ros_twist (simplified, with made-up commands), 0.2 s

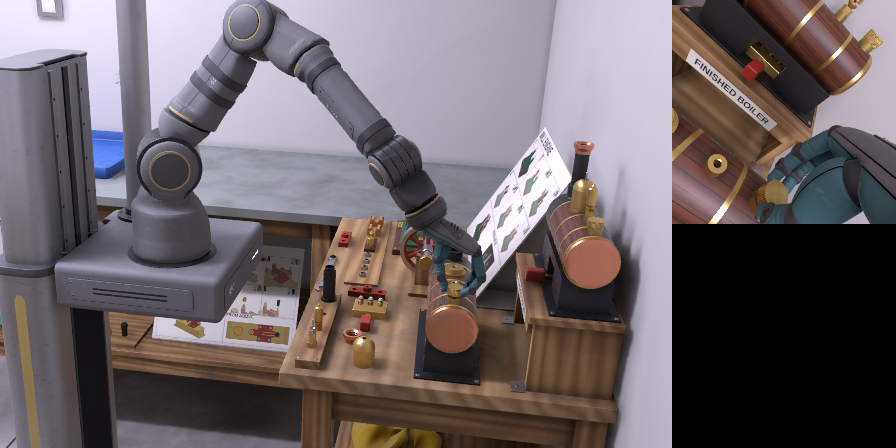R 542 -84 150, -1 2 -100, 99 -13 -1, 17, tips 13 24 104, 20 53 105, 6 54 104. Base. Camera 505 -1173 636, -13 93 -34, 99 15 4

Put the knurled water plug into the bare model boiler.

twist: {linear: {x: 0.001, y: -0.003, z: 0.000}, angular: {x: -0.02, y: 0.02, z: -1.87}}
gripper: {position: 0.002}
thumb: {thumb_x: 0.000, thumb_y: 0.000, thumb_z: 0.000}
index: {index_x: 0.001, index_y: -0.005, index_z: -0.001}
middle: {middle_x: 0.000, middle_y: 0.000, middle_z: 0.000}
cmd_vel: {linear: {x: 0.000, y: 0.000}, angular: {z: 0.00}}
